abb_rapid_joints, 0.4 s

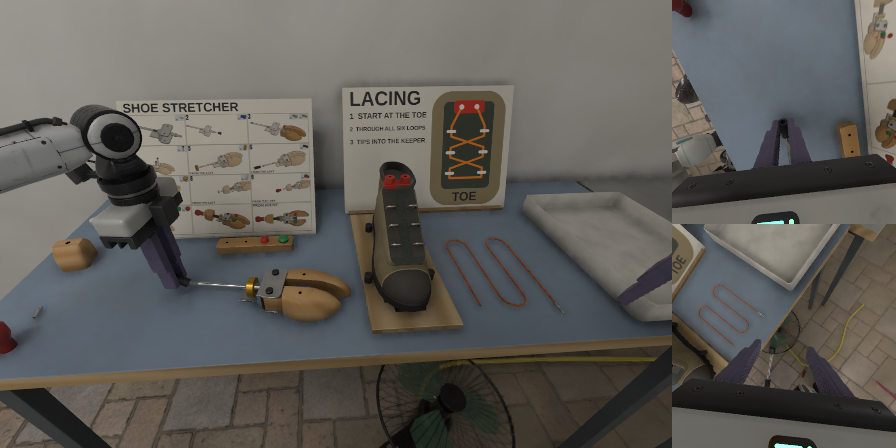R joints 144 78 -120 130 -86 94 104, 387 -352 145, 33 -11 -94, -78 -59 -20, 84. L joints 95 53 -92 86 94 -92 -57, 515 322 40, 0 -2 -100, 100 -1 0, 15. Torso joints 241. Base. Head 4 36. Camera 158 7 426, 81 6 -58, 8 -100 0
T_ROB_R: MoveAbsJ [143.6,78.4,-120.0,130.2,-86.4,93.5,103.5], vmax, fine, tool0;
T_ROB_R: g_MoveTo 83.8;
T_ROB_L: MoveAbsJ [95.2,52.5,-91.7,85.9,94.0,-92.1,-56.9], vmax, fine, tool0;
T_ROB_L: g_MoveTo 14.7;
Set_torso [240.7];
Set_base [0.0,0.0,0.0];
Set_head [4.3,35.5];

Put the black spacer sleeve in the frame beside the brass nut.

T_ROB_L: MoveAbsJ [95.1,52.0,-91.5,86.0,94.1,-91.9,-56.2], vmax, fine, tool0;
T_ROB_L: g_MoveTo 0.0;
